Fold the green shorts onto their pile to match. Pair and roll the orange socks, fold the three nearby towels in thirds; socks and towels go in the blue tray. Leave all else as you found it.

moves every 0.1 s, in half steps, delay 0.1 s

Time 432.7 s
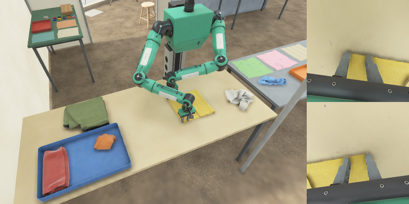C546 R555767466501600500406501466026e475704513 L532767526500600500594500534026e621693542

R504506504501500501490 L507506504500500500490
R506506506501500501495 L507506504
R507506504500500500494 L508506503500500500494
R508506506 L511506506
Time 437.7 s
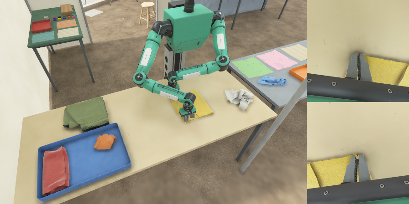C546 R557767468500600500406500466006e476704513 L534767527500600499594500535003e624693542

hold
hold
R504506504
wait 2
R508490506500498503500 L511486506500500503500
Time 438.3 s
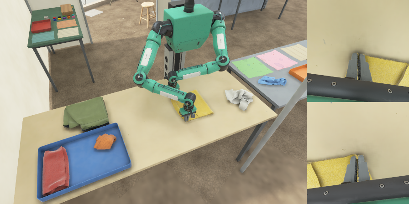C546 R558767468500600500406500466004e476704513 L535767528500600499594500535003e624693542

R515474507500498506500 L517468509500500506500
R522460509497500508500 L524454510497500508500e544478494
R525454512494500511500 L527448513494500511500e554478495
R527458513493500515500 L531452518494500514500e564484500
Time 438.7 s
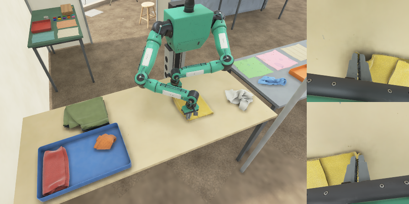C546 R563759469494600497407493465004e480702510 L540758529492600497594508534003e633689541

R531466515493500518500 L536462518494500517500e572490506
R535472513493500521500 L539470515494500520500e576496513
R536476515493500521500 L541476516494500520500e580504520
R538480516491500520500 L543482519493500518500
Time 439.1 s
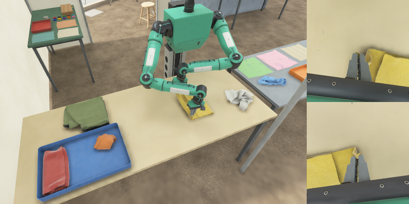C546 R569754472481598493408480466004e491701506 L547752532480598493592521534003e650688543

R538484516491500520500 L545484521491500520500
R541490516493500521500e572480483 L545490521493500521500
R541496516491500522500e573468480 L546496519493500521500
R542498518491500522500e574466482 L546500519493500521500
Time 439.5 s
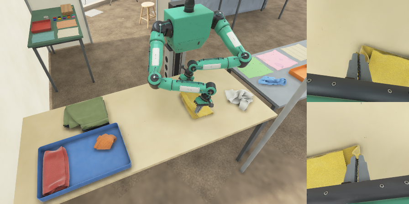C546 R577752474466593487413464468004e505697502 L557750536466593487587537532003e668690551

R539500518493500521500e577470487 L545502521493500521500
R541502516491500520500e577470493 L543506519493500521500
R538506516491500520500e578472497 L542510518491500520500
R535512516493500521500e581476503 L541516519493500518500
